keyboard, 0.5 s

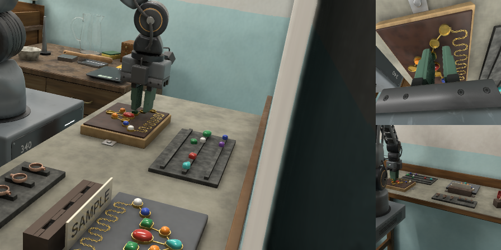R -64 276 859, -1 100 0, 97 1 -25, 17. Camera 1166, 5 34 94, 99 -14 0

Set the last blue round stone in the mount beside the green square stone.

> d31 r18 s8
